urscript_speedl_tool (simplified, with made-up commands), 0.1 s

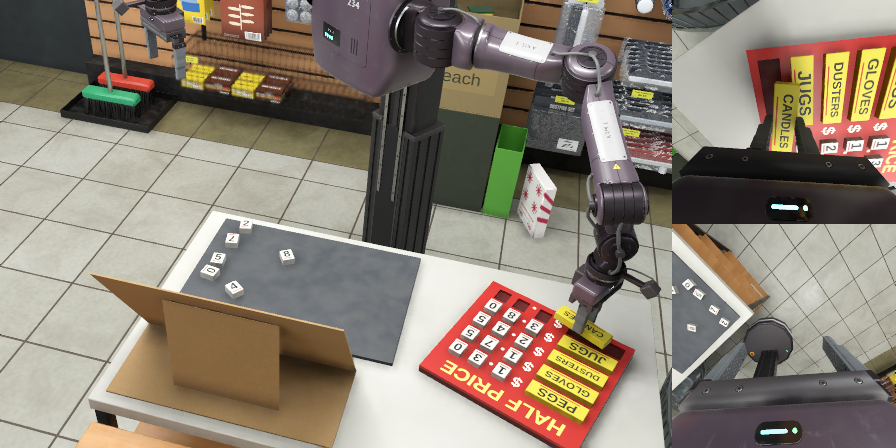R -335 753 1501, 0 100 0, -64 0 77, 110. L 528 1018 1014, -1 100 0, -73 0 -68, 31. Base. Camera 1084, 3 62 78, 100 -5 0

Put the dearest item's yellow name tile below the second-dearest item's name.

right: speedl(in_tool([0.000, 0.000, 0.000, 0.00, 0.00, 0.00]), a=5)
right: rq_move(0)
left: speedl(in_tool([0.075, -0.049, 0.042, -0.01, 0.02, -0.49]), a=5)
left: rq_move(206)
set_base([0.000, 0.000, 0.00])
